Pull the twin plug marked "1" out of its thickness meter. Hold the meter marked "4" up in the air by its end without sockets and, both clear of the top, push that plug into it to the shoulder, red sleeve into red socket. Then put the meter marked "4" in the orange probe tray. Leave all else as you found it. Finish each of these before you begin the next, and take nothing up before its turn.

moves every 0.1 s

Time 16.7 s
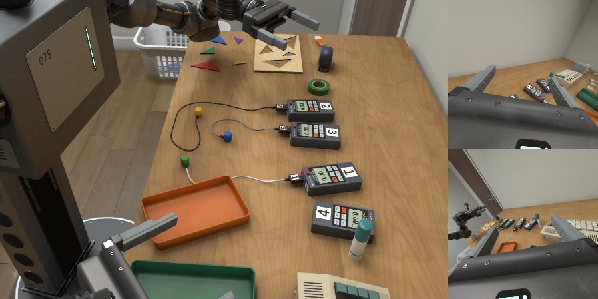C541 R495609325578508562560521423110e378620282 L543609469573509432432503427110e481644562

R500500500500500500460 L500500500500500500460
R501501503499500501460 L501502498501500501460
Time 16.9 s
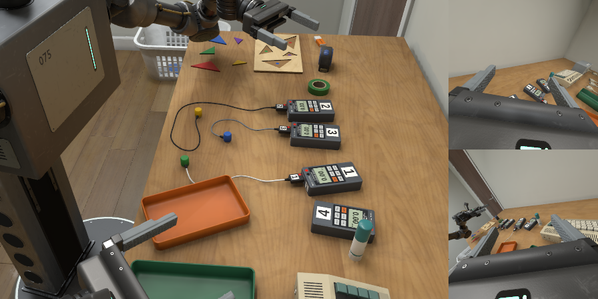C541 R495609325578508562560521423110e378620282 L543609469573509432432503427105e481644562

R504504507499501502460 L503505495502499503460
R508509516497502504460 L507510489503498506460
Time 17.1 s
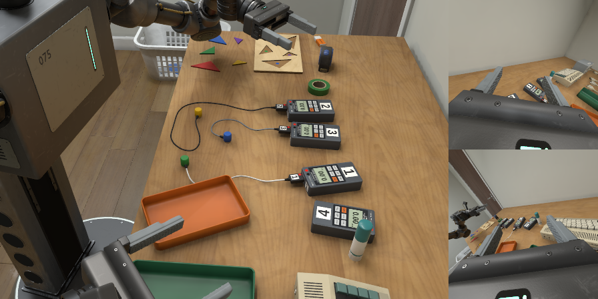C541 R496610327578510561559521422086e378620282 L544611468573513433432502427076e483643561

R512514525496503506460 L511517482506496510460
R516518533494503509465 L514523476508495514460
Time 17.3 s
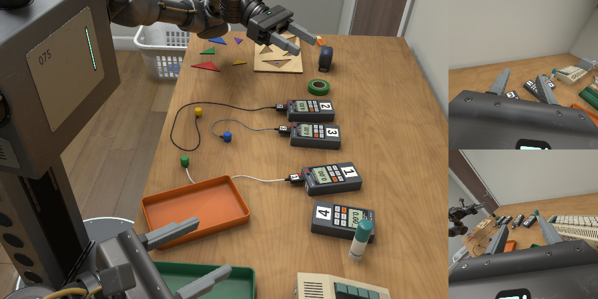C541 R498613333579516559556521420057e381619281 L547614464574521436434500425047e488639558

R520522540493504511500 L515526473510494516460e545460470
R521524544492505512500 L516527471510493517460e545454466
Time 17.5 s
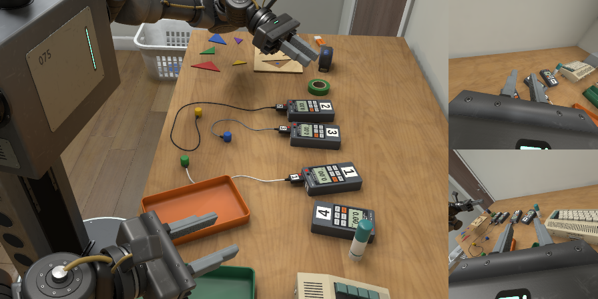C541 R502618341579526556552521417044e390622282 L550620458573534441438498422018e498632552

R521525546492505512500 L517527472511493517500e541453463
R520525546491505512500 L516528472511493517500e536455459
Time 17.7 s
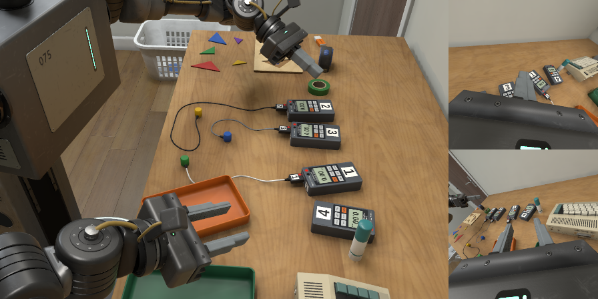C541 R507623351578535551547521414044e403626283 L554626452571546447442496419000e506623545

R521525545491505512500 L515528472511494517500e529457457
R521524544491505512500 L514528472511494517500e524459456
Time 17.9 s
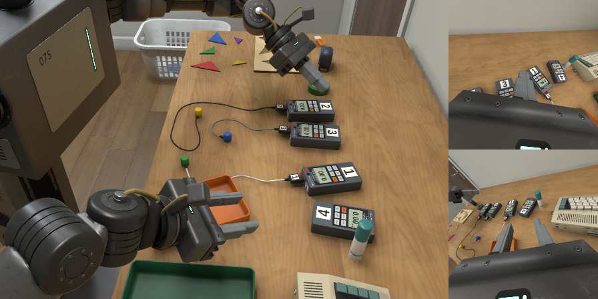C541 R511629360577545546542519411044e419628287 L557631446567558454446496416000e512614536

R520523546492504512500e576486527 L514527472511493517500e520461454
R520523546492504512500e571472528 L514527472510493517500e517464450
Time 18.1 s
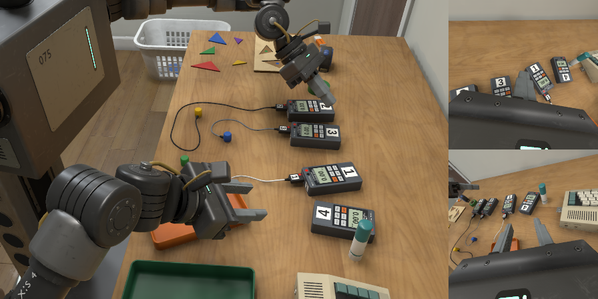C541 R515633369574553541538517409044e434626293 L560637440562569462451496413000e517606527

R519524544492505512500e566461530 L514527472510493517500e512468449
R519524544491505512500e564454536 L513527472510494518500e508470446
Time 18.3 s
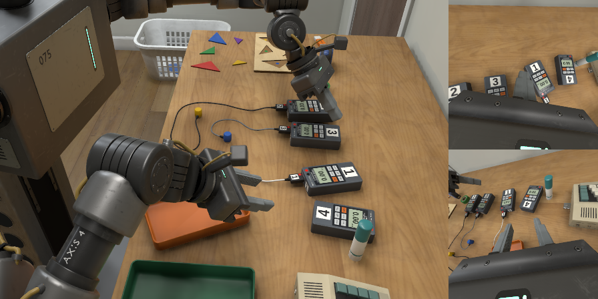C541 R519638378571561536534515407044e448618299 L563643435554578470456496410000e519600517

R519524545491505512500e561452543 L513527471510494518500e504472442
R519524545491505512500e556451550 L511525472510494516500e500474438
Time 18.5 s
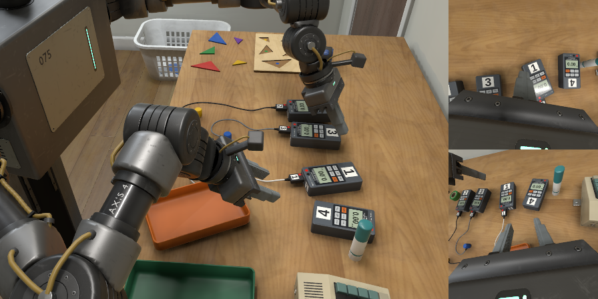C541 R523643388566569529530512405044e460609307 L566648429545587478460497408000e521594505

R518524544492505512500e549452556 L510522475509495514500e497477438
R518524544492505513500e543454562 L508517479507496511500e494485448
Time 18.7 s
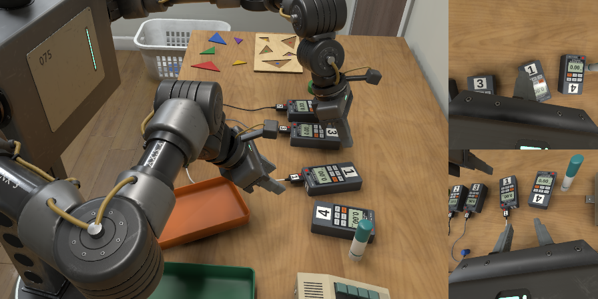C541 R527648397561576523525509404044e470599319 L569652425537592485464499407000e520589493

R518524545492505513500e537457568 L505511486504497508500e494491462
R517522542492504511500e529463567 L502506493502499504500e496497478
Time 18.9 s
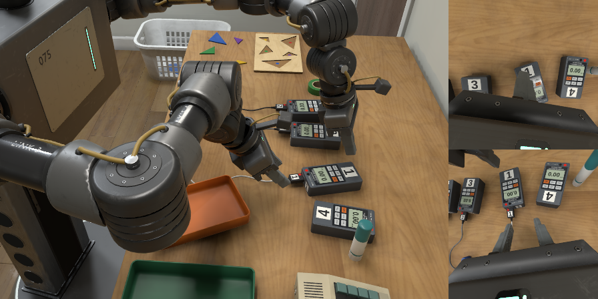C541 R531653406555582516521505402044e478591332 L570654422533594488466500406000e519587484

R515518537493504509500e521473562 Le498497493
R510513527495503507500e513487546 L499501499
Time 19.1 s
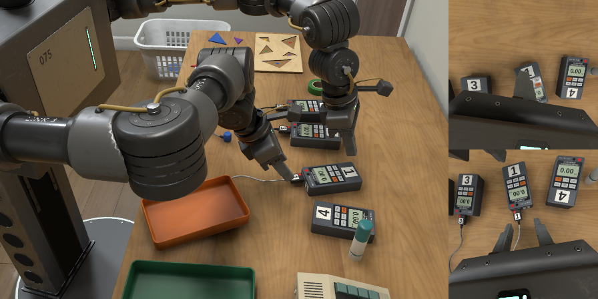C541 R534657413551586510518501402044e482584346 L570655422532594488466500406000e519586482

R506509518497502505500
R503505508
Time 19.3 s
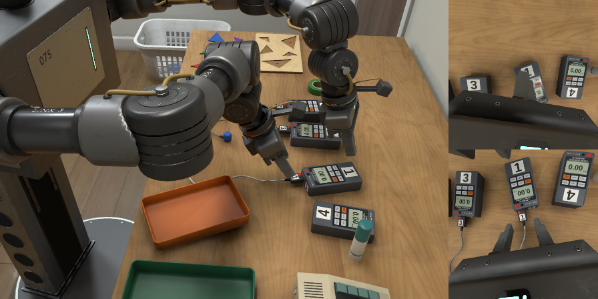C541 R535658416548587508517500401044e484584353 L570655422532594488466500406000e519586482

R501501503500500501500
hold
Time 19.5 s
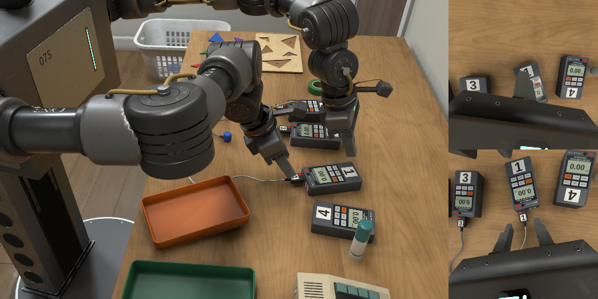C541 R535658416548588508517500401044e484584354 L570655422532594488466500406000e519586482

hold
hold
R501503501 L501503500
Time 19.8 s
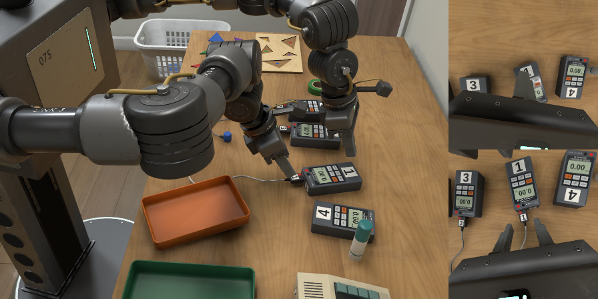C541 R535658416548588508517500402044e484584354 L569655422532594488466500406000e519586482

R503506501 L502506499
R505511501 L503512498e499500497
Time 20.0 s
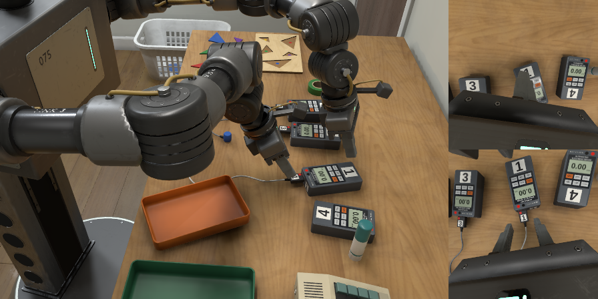C541 R535659416548588508517500402044e485585354 L570656422532594488466500406000e519587482

R507515501 L504516498
R508517501 L503517499
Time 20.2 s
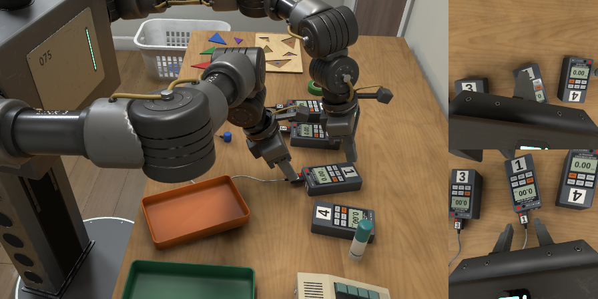C541 R536662417547588508517500402044e485587355 L571659421532594488466500406000e518587481

R508516500 L502515499
R507514501 L501513500
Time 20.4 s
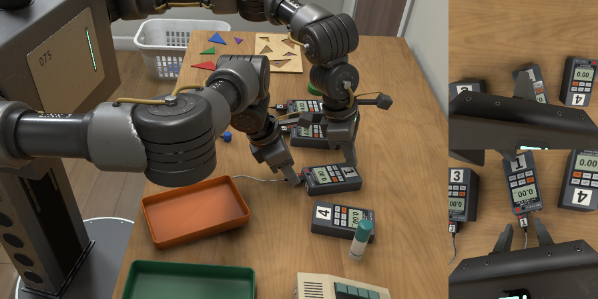C541 R538666417547588508517500402044e485589356 L571662421532594488466500406000e519589480

R506512501 L501509500
R505508501 L500505500
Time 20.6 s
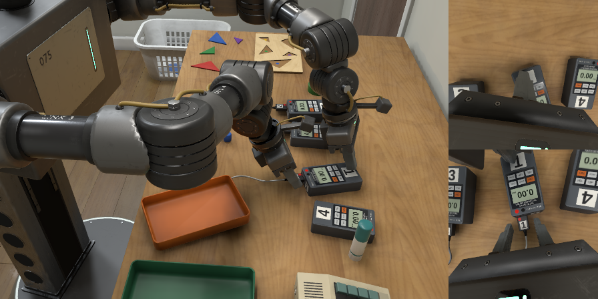C541 R540668417548588508517500402044e486591356 L571664421533594488466500406000e519590480

R503506500 L500505500
R502503500 L500506500
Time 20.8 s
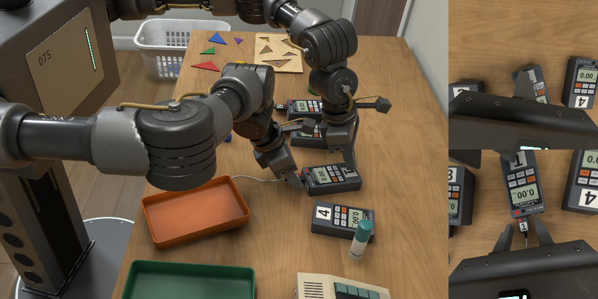C541 R540669417548588508517500402044e486592357 L571664421533594488466500406000e519590480

hold
hold
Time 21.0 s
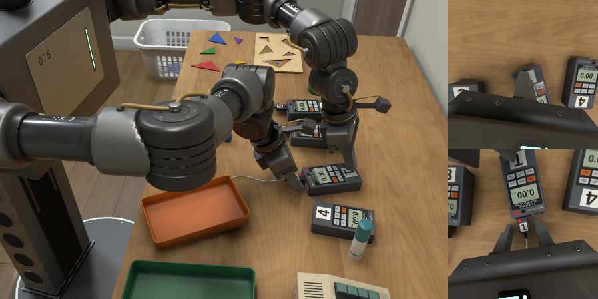C541 R540670417548587508517500402044e486593357 L571664421533594488466500406000e519590481

R501500500500500500460
R501500500500500500460
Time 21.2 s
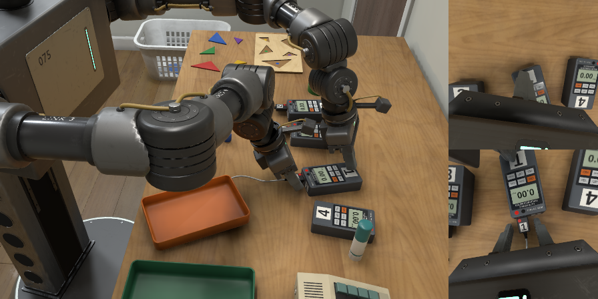C541 R540670417548587508517500402038e486593357 L571664421533594488466500406000e519590481

R501501500500500500460
R501501500500500500469
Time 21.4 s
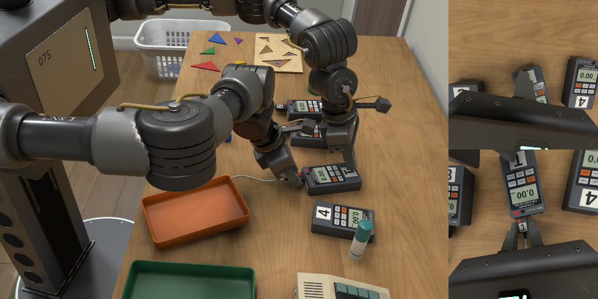C541 R540670417548587508517500402021e486593357 L571664421533594488466500406000e519590481

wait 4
R500501500 L500509500
R498501499500499501500 L500511500
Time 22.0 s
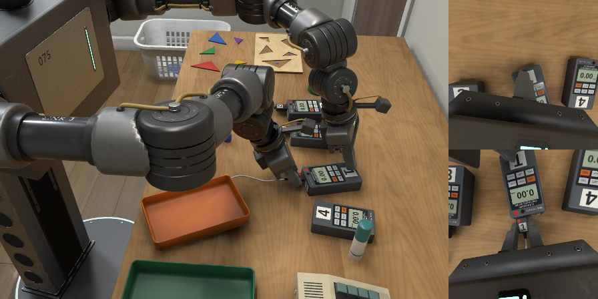C541 R540670417548587508517500402021e486593357 L571664421533594488466500406000e519590481

R496501499 L500512500
R493501499500500502500
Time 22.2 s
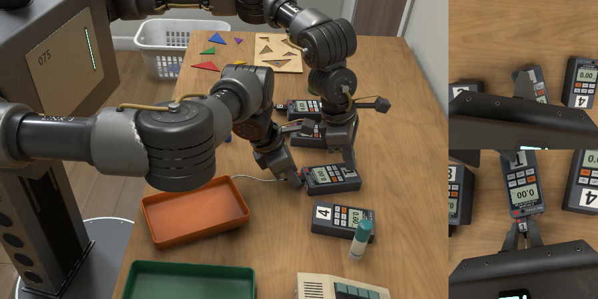C541 R540670417548587508518500402021e486593356 L571664421533594488466500406000e519591481

R491500499
R489500498
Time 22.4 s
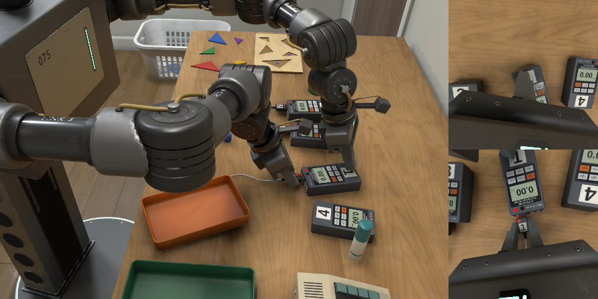C541 R538670417547588508517500402021e486592356 L571664421533594488466500406000e519591481

R489501498
R492501498
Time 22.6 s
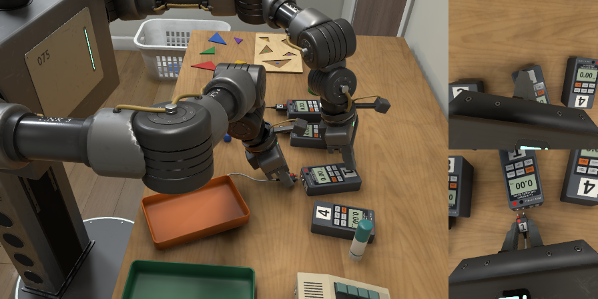C541 R535669416547588508518500402021e486592355 L571664421533594488466500406000e519591481

R494502498500500500500
R495501498500500499500
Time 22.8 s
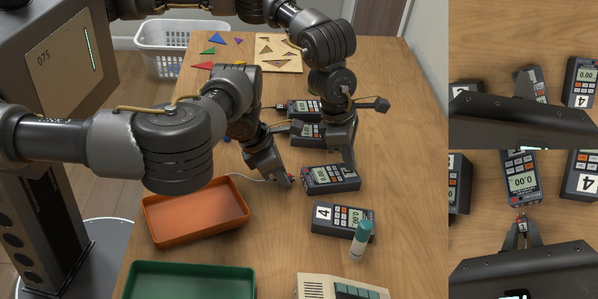C541 R534669416547588508518500402021e485592354 L571664421533594488466500406000e519591481

R497502499
hold
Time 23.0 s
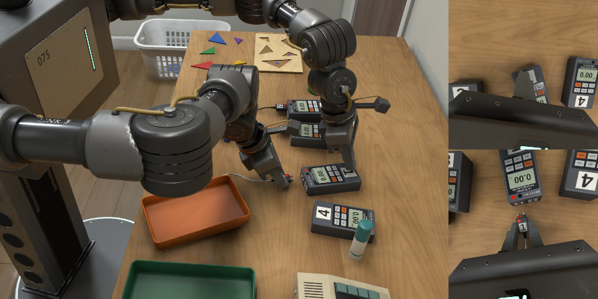C541 R533669416548587508518500402021e485592354 L571664421533594488466500406000e519591481

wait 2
R502501499
hold
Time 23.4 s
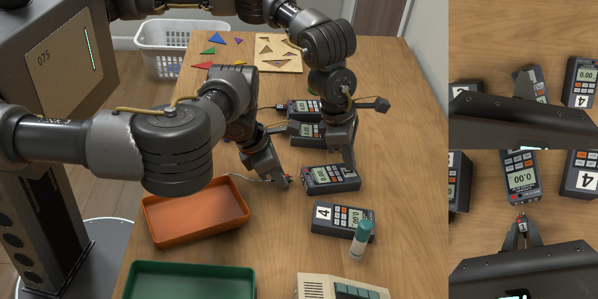C541 R533670416548587508518500402021e485592354 L571664421533594488466500406000e519591481

R503501499
R504502499
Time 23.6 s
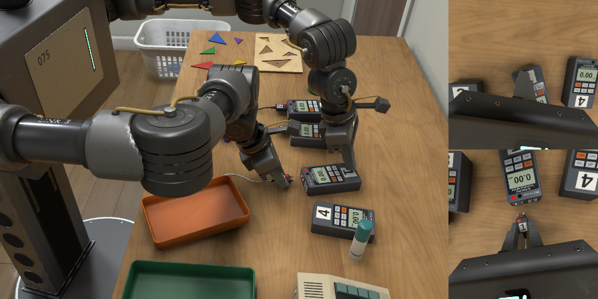C541 R533669416548587508518500402021e485592354 L571664421533594488466500406000e519591481

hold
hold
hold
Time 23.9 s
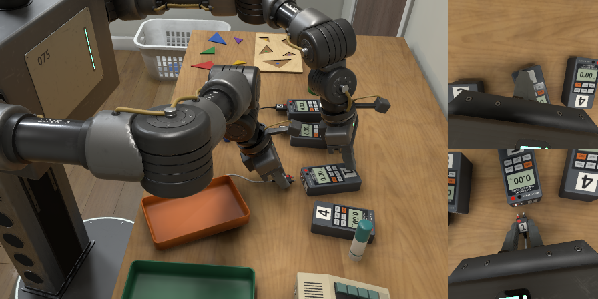C541 R533670416548587508518500402021e485592354 L571664421533594488466500406000e519591481

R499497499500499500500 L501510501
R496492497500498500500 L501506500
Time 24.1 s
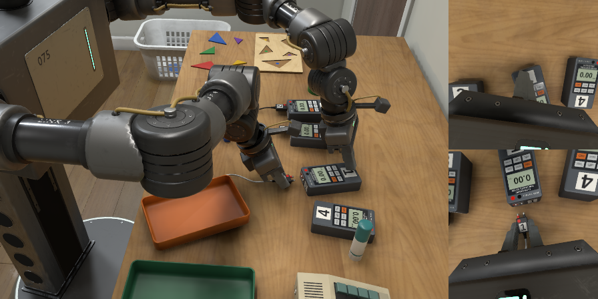C541 R533669416548587509518500402021e485592353 L571664421533594488466500406000e519591481

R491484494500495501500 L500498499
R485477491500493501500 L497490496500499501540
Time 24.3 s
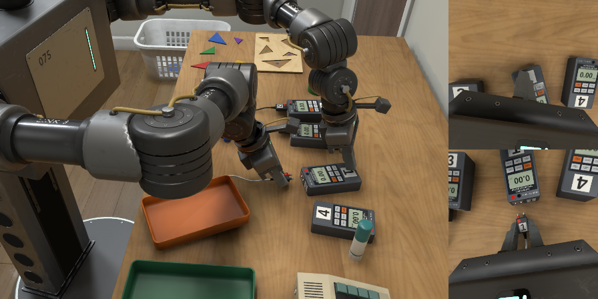C541 R532667415548587509520500402021e484590351 L571664421533594488466500406000e519590480

R478473487500490500500 L491482489500499500540
R471474482500487500500 L483478481500498499540e494480486
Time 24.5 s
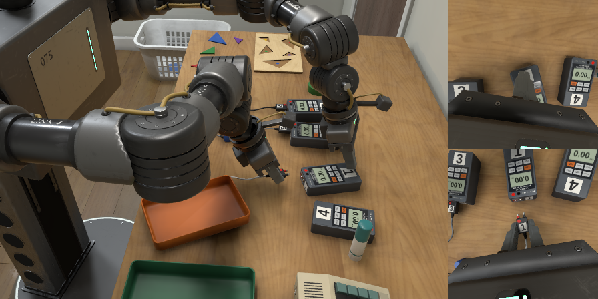C541 R528661412547587513527500404021e483586346 L570661419532594488467500406006e518588479

R467480477500484501500 L475484471500498499540e491478478
R466488473500483501500 L469492464500496499540e488481471
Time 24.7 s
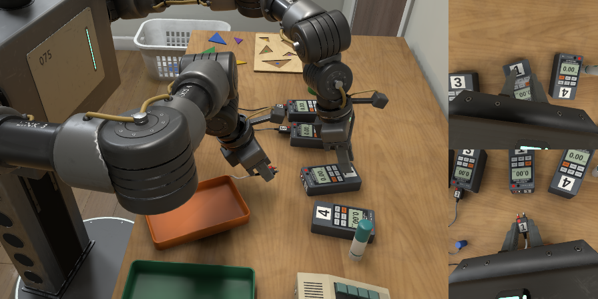C541 R521656408545587518537499407021e479583337 L565657414533594489468500405035e517583475

R467493471500482501500 L465500459500495499540e487493465
R466494471500481501500 L465503459500495499535e484494462
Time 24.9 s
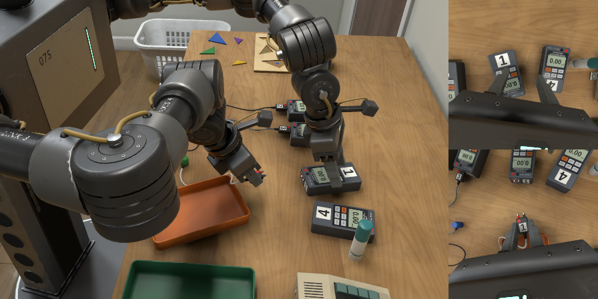C541 R514655402543588523549499413021e474582327 L558656405534593490471500404064e514581468

R465494471500481501500 L468504462499496499500e484496464
R465494472501481500500 L472502468499497499500
